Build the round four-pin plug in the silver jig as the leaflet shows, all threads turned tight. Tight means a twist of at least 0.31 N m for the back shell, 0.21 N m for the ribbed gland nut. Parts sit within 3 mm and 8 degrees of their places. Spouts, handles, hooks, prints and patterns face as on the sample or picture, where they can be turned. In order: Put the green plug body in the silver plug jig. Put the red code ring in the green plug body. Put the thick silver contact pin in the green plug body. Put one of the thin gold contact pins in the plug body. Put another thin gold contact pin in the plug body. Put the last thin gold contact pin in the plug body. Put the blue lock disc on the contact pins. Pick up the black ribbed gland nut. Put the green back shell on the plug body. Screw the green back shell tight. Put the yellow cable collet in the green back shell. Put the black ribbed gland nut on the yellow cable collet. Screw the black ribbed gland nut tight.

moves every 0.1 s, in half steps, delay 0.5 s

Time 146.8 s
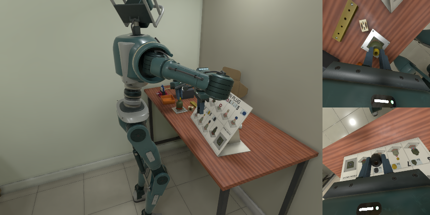C527 R546633485500600500482500598030e548567411 L525649563511598487427499432018e485581637

L500506500
R499500503500498500500 L500502500500500500512
R495502516500492500500
R492502536500482500500 L500498500
R483504563500468500500 L500484500
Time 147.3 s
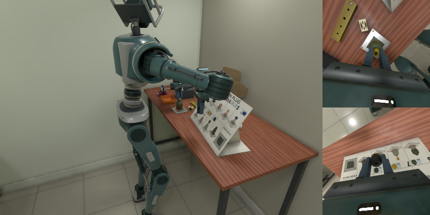C527 R546633485500600500482500598030e548567411 L525649563511598487427499432018e485582636

R477504585500456500500 L502468504
R473506600500448500500 L506452520504500498500
R472506605500444500500 L512442539504500495500
R468506607502444499500 L522452568510498493500
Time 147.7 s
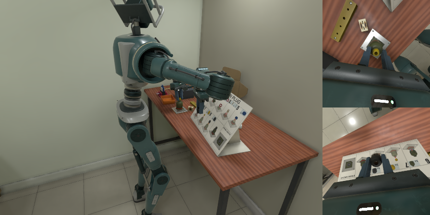C527 R545634491500600500473500596030e551567415 L525649563511598487427499432030e485582636

R468506607502444499500 L528472592515498490500
R470506606502444499500 L532484603518498491500
R470506606502444499500 L533484605516498492500
R470506606502444499500 L534482607517498489500
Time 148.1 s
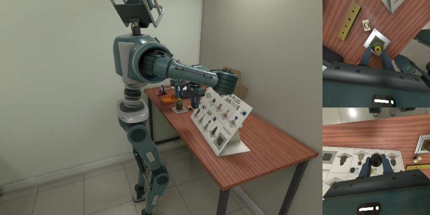C527 R540635509499600500442500582030e561571437 L527640567513599489427502432030e483577639

R470506606500444500500 L531482606517498489500
R472506605500444500500 L531484606517498489500e463474511
R473508603502446499500 L533484605517498489500
R477516589502452499500 L531482601517498489500
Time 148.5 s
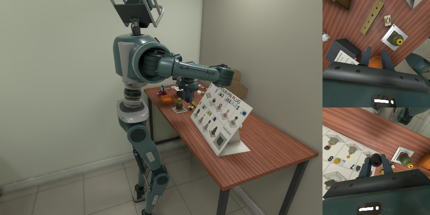C527 R534636531500600501414499551030e565573463 L533636588520598500429514431030e473570644

R481526571502462499500 L528484592515498490500
R489530540502480499500 L521488570512500493500
R498528513502494499500 L514492544507500496500
R500518500 L507496521
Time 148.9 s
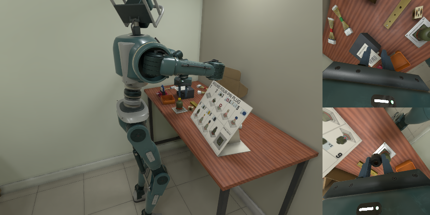C527 R527638556500600501400500508030e560573486 L541632613529595513432530433030e464566646

L501498506502500499500
L500500500
hold
hold
